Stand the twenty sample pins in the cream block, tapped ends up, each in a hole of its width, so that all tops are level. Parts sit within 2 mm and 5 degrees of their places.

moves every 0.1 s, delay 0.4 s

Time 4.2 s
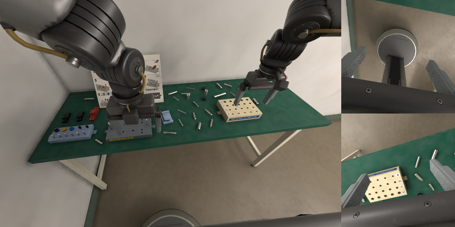C547 R576587348500600500400500492110e616503303 L473584312500600500600500508110e424477289

hold
B504500496
B516500485
B531499469
R502502504 B546498455
B555497447
B560497444
R501501500 L502500500 B559497444
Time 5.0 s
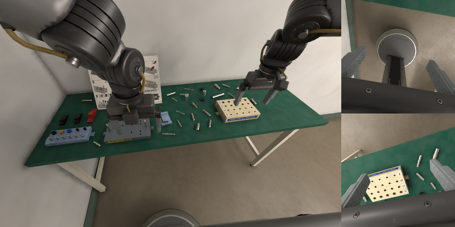C546 R576587348500600500400500492110e616503304 L473584313500600501600500508110e424477289

B554498448
B543498459
B529499472
R499498497 L499499497 B513500489
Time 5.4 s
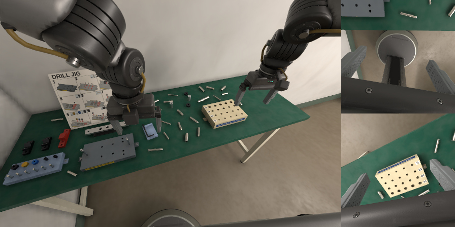C547 R577588348500600500400500492110e615503301 L473585312500600500600500508110e423477284

R498497496 B507500506
L497498495 B512500522
R497498500 B521500537
R497502506 L497502506 B530501551
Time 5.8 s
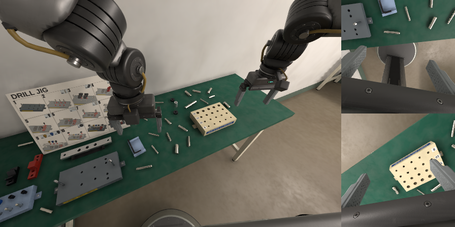C547 R577588347500600499400500492110e616503301 L473585312500600499600500508110e424477287

R498504508 L498503507 B537502563
B542503572
R497499500 L497500499 B544503575
B544503575
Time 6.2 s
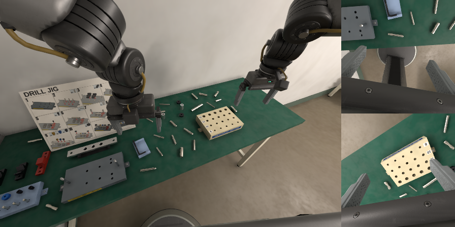C546 R576587349500600501400500492110e617503301 L473584313500600501600500508110e425477291

B542503572
B539503567
B533502555
B526501542
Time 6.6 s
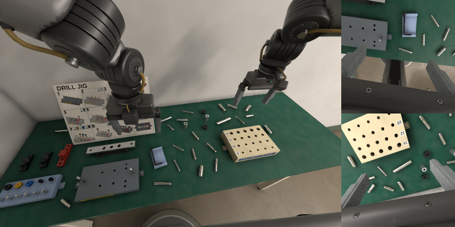C547 R576587348500600500400500492110e618503297 L472584312500600500600500508110e426477289

R501498496 B518501529
B509500514
R503499496 L503499497
L503499498
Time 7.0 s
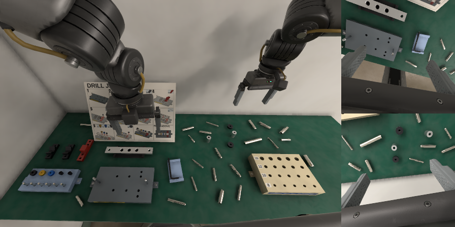C547 R576588348500600499400500492110e617503299 L472585312500600500600500508110e425477288

hold
hold
hold
hold
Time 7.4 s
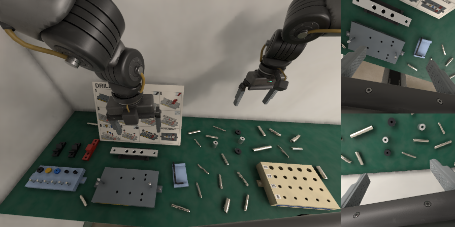C547 R576587348500600500400500492110e616503303 L473584312500600500600500508110e424477289

hold
hold
hold
hold
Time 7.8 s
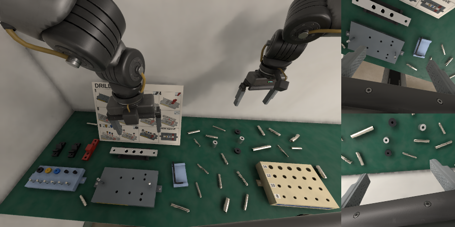C547 R577587348500600500400500492110e616503302 L473584312500600500600500508110e424477289

L485500502500500500460
L470500504500499500460
L452499508500494499460e451507497
L441498512500489498460e437514496
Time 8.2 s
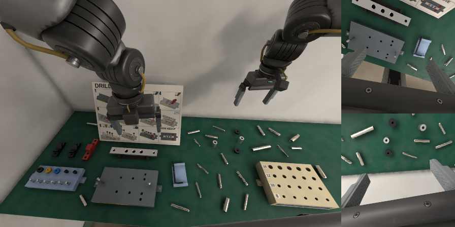C547 R576587348500600500400500492110e616503303 L473584312500600500600500508110e424477290

L436497516499483497460e429523495
L436497518499480497460e429529494
L438498521498477497464e437529490
L439499523498476497500e445531489
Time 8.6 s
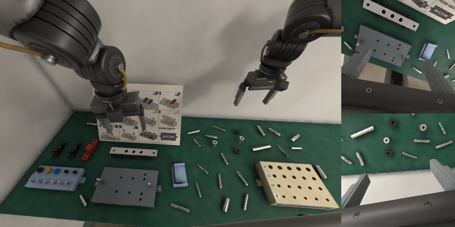C547 R576588348500600500400500492110e616503303 L459584314501600500599499513087e414478289

L440501525498474497500e454530489
L440503527497473497500e459532492
L441507529497473497500e470529496
L442512531496472497500e478526499
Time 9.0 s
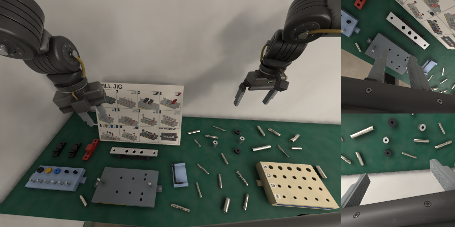C547 R577587348500600500400500492110e616503303 L435583322506600499591495540030e387488286

L446516533496472497500e487522504
L449520534496473497500e494521511
L453527536496475497500
L457533538496476497500
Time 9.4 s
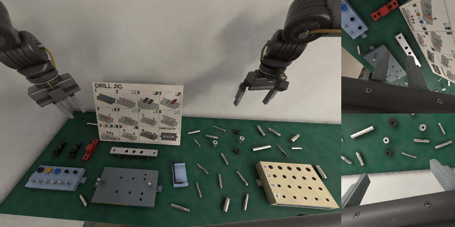C547 R577587348500600500400500492110e616503303 L411585332512599498571493570030e370501282

L464540538496479498500
L470545538497481499500
L478551537497485499500
L484554535498489499500
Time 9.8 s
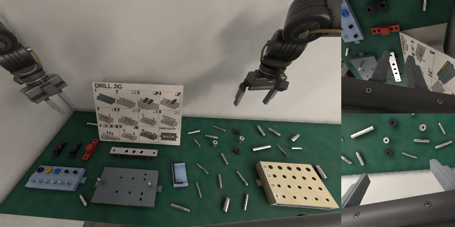C547 R576587348500600500400500492110e616503303 L391594345518598497541495591030e366510286

L491553531499494500500
L496548526
L500538520
L503527514502500500500
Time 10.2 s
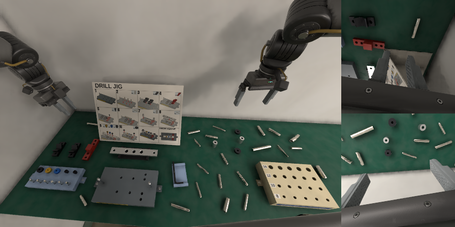C547 R576587348500600500400500492110e616503303 L380612359522597496518500598030e372524299

L503514508
hold
hold
hold
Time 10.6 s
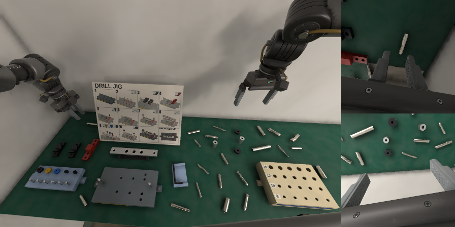C547 R576588348500600500400500492110e616503302 L378630368522597495515501599030e382540310

hold
hold
L501515502500500500492
L502529503
L502537503
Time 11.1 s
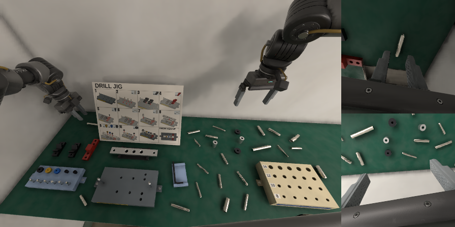C547 R576587348500600500400500492110e616503303 L378632370522597497515500599030e383543312

L501532502
L500523501
L500514500
L500507500
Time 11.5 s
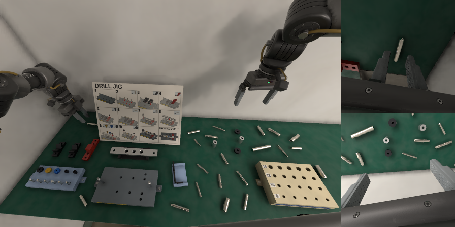C547 R576587348500600500400500492110e616503303 L379639370522597497515500599023e384548313

L500503500500500500478
hold
L500500500
hold
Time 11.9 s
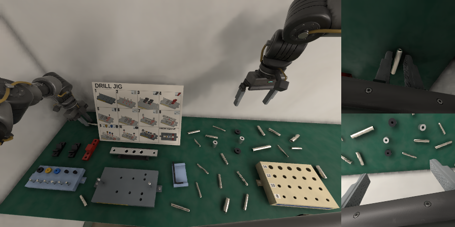C547 R576587348500600500400500492110e616503303 L379648370522597496515500599022e387555314

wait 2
L500486497
L500470494
L500450491
L502439488
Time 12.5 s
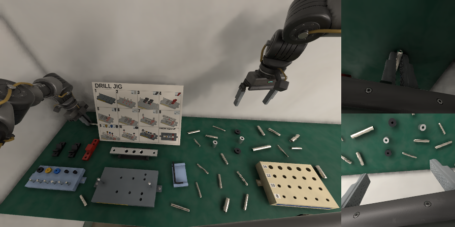C547 R576587348500600500400500492110e616503303 L379648371522597497515500599009e387556314

L504433486
L506433485
L508434483
L510435481
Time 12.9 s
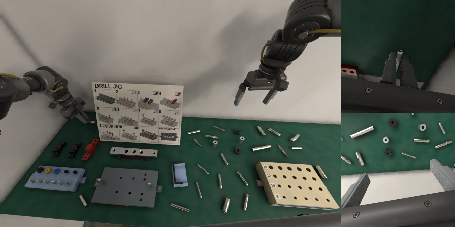C547 R577588348500600500400500492110e616503302 L379638369522597497515500599009e382546311

L513436478
L517438476
L522441474
L526445471
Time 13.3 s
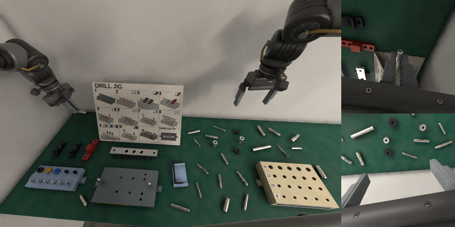C547 R576587348500600500400500492110e616503303 L381612363522597497515499599009e376526303

L532450468
L539455465e496471471
L545465463e496478474
L550474462e496485479
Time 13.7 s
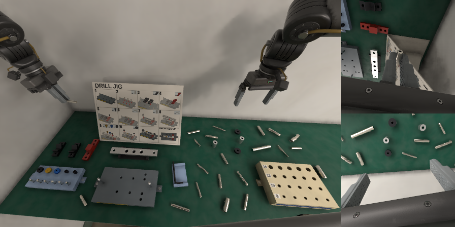C547 R576587348500600500400500492110e616503303 L387588354522597497515499599009e373510293

L555484463e497492486
L557491466e500494494
L556498471
L552500477
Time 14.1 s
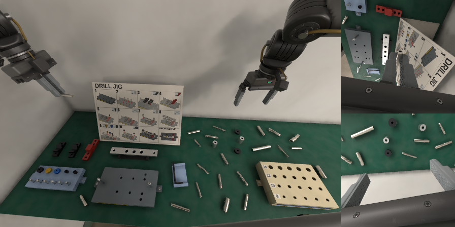C547 R576588348500600500400500492110e616503303 L402571341522598497515499599009e371499281

L542501485
L530500492
L517500497
hold
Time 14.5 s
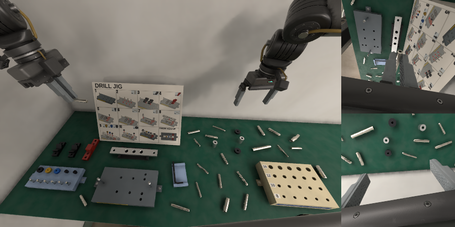C547 R576587348500600500400500492110e616503303 L423566328521598497515499599009e371496278

hold
hold
hold
B496500500
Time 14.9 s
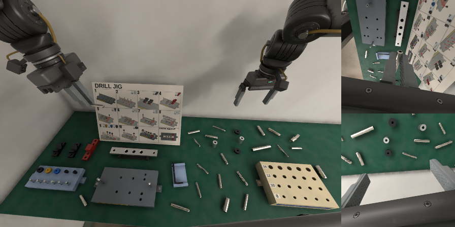C547 R576588348500600500400500492110e616503303 L436566324522598497515500599009e374495281

B484500500
B468500500
B454500498
B446500498
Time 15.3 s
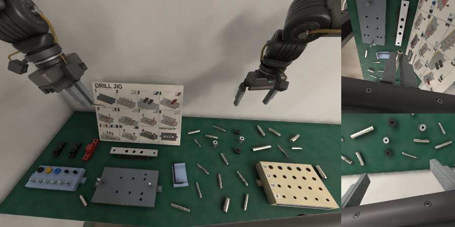C547 R576587348500600500400500492110e616503303 L436566324522597497515500599009e374496282

B444500498
B450500499
B461500499
B477500499
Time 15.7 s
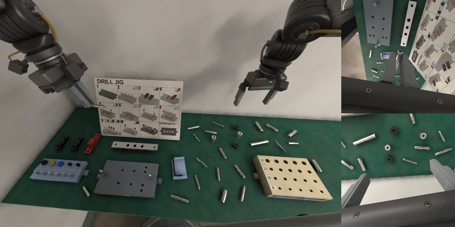C547 R577588347500600499400500492110e616503301 L436567323522597496515501599009e375495280

B492500501
B500500508
B500500517
B499500526
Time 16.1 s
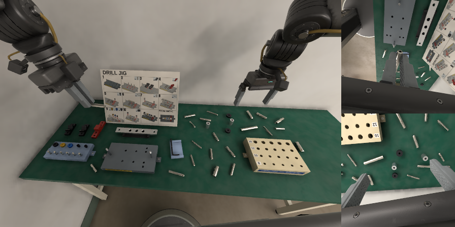C546 R576587348500600500400500492110e616503302 L436566324522597497515500599009e374496281

R498498498 L498499497 B498500533
L498498496 B498500540
B498500547
B498500554
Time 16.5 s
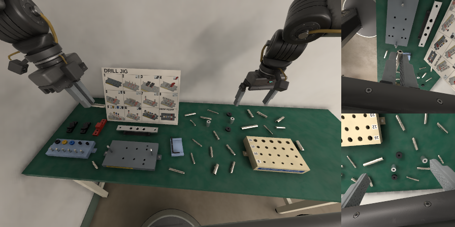C547 R576588348500600500400500492110e615503303 L436566324522597496515500599009e374495280

R499501501 B497500560
L499500499 B497500566
B497500571
R499498499 B496500575
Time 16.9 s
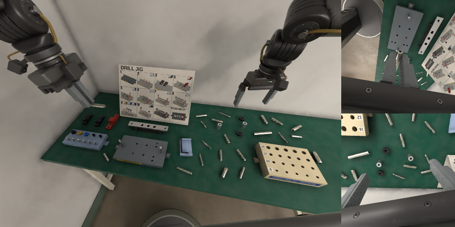C547 R576587348500600500400500492110e614503305 L436566324522597497515500599009e373496279

B495500580
R500500500 L500500500 B496500583
B496500585
B496500587
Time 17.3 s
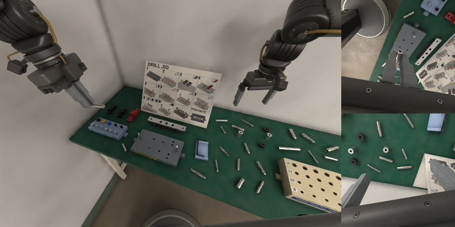C547 R576588348500600500400500492110e616503303 L436566324522597496515500599009e374496281

B495500587
L499499499 B496500587
L500499499 B496500588
B496500586
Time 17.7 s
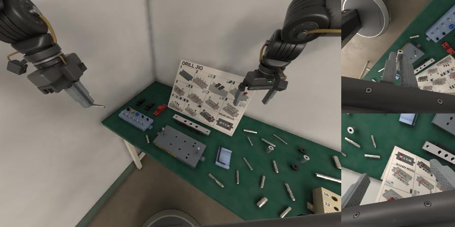C547 R576588348500600500400500492110e616503303 L436566324522597496515500599009e374496281

B495500583
B495500581
B496500578
B497500574
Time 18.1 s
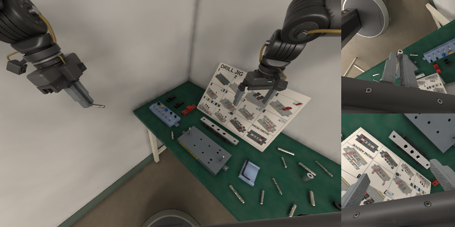C547 R576588348500600500400500492110e616503303 L435566324522597497515500599009e374496281

B497500568
B496500562
B497500557
L501499499 B497500550
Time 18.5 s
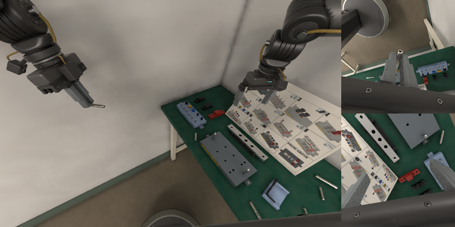C547 R576588348500600500400500492110e616503303 L435566324522597496515500599009e374496281

B498500543
R501500500 B498500535
R502500500 L502500500 B499500528
B499500519
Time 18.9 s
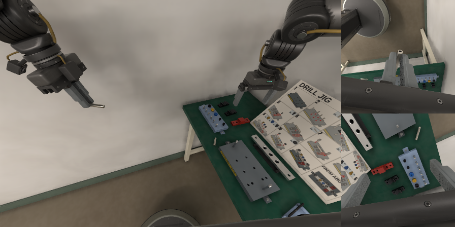C547 R576588348500600500400500492110e616503303 L435566324522597496515500599009e374496281

B499500511
R502500499 L501499501
hold
L501500500
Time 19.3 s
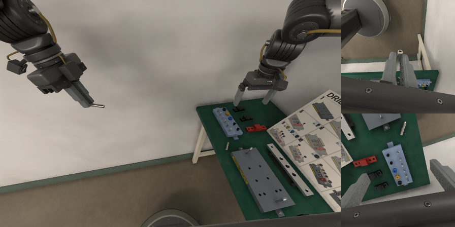C547 R576587348500600500400500492110e616503303 L436566324522597497515500599009e374496281

hold
hold
hold
R501514499498502501460
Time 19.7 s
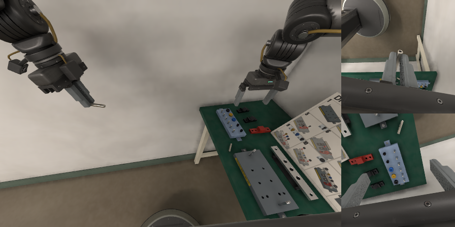C547 R577587348500600500400500492110e616503303 L436566324522597497515500599009e374496282

R502531498495505502460
R502549496486514506460
R501559495477522509460
R502563493470528509460
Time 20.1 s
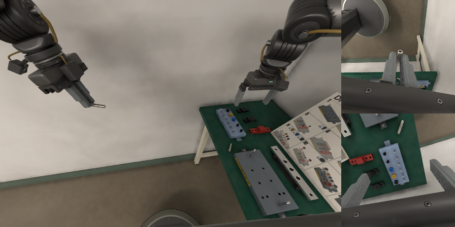C547 R577587348500600500400500492110e616503303 L436566324522597496515500599009e374496281

R501561493468528507463
R500554493471524504500
R500549494477518502500
R501539496486510501500
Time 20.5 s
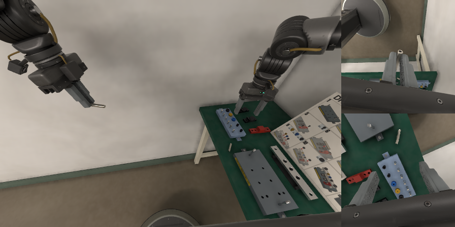C547 R577604347492598483401493509067e617515310 L436566324522597497515500599009e374496282

R502529498494505501500
R501515499
hold
hold
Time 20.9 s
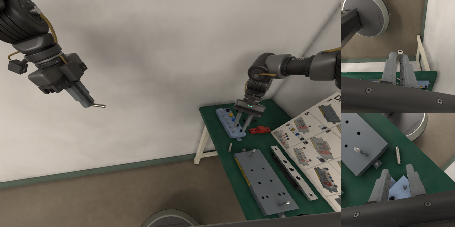C547 R577624344476585454409497541030e608536323 L436566324522597497515500599009e374496281

hold
hold
hold
R496513492500500499492
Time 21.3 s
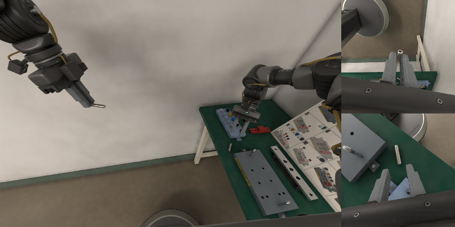C547 R578634343471581448412500548030e606543325 L436566324522597496515500599009e374496281

R492526485
R490532481e512527495
R491527484e510524494
R494519488
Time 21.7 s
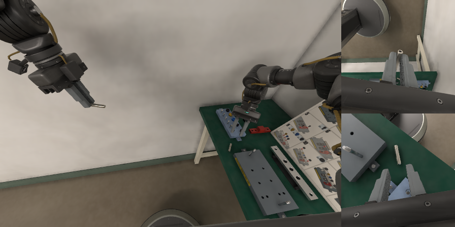C547 R578634343472581448412500548030e606543325 L436566324522597496515500599009e374496281

R496511492
R498505496
R498502498500500500478
hold
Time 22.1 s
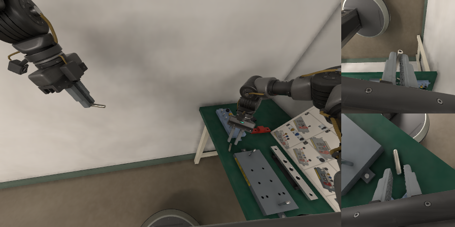C547 R574646337472581448412501548022e610551323 L436566324522597496515500599009e374496281

R500500500
hold
hold
hold
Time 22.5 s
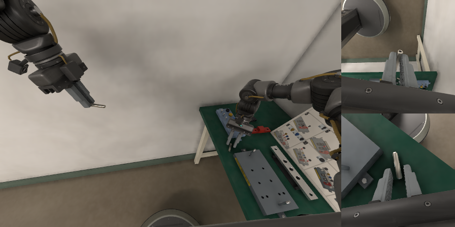C547 R573648335473581448412501548015e611553323 L436566324522597497515500599009e374496282

R500487499
R500472497500499500500
R500454494501494500500
R501445489501487500500
R502440483502476500500e491449499
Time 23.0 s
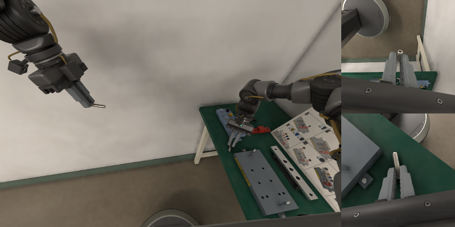C547 R573648335472581448412501548009e611553323 L436566324522597496515500599009e374496282

R503442478501467499500e480440501
R503447476500465499500e472438501
R503453476498470499500e474447498
R503463482498481500500e484462495
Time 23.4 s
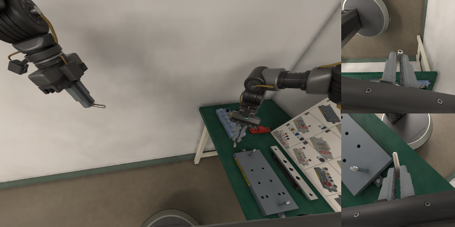C547 R573630332478582447407500538009e614544321 L436566324522597496515500599009e374496282

R502474488498491500500e493475493
R502487494e497487496
R501495498
hold
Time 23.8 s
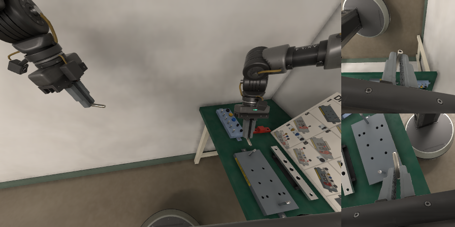C547 R575610323503582443400500496009e607521320 L436566324522597496515500599009e375496282

hold
hold
hold
hold
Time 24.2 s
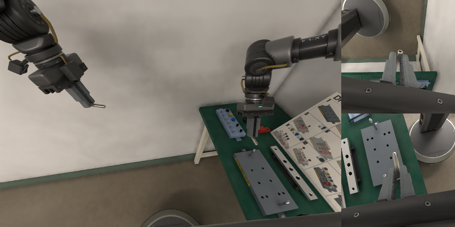C547 R575605321505582443400500492009e604514318 L436566324522597497515500599009e374496282

R500496500e500496499 L500496500e500496500
R500490500e500489499 L500489500e500490500
R500481500e500481499 L500481500e500482500
R500475499e500476499 L500475499e501476499
R500471499e500474498 L500471499e501474498
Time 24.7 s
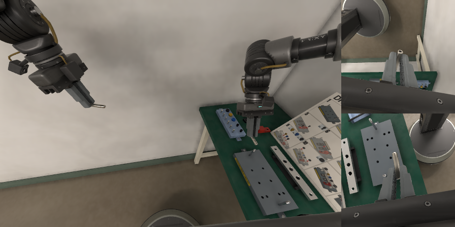C547 R575605321505582443400500492009e604514318 L436566324522597497515500599009e374496282

R500474499e500476499 L500474499e501476499
R500476500e500477500 L500477500e500477500
R500477500e500477500 L500477500e500477501
R500476501e500476500 L500476500e500477500
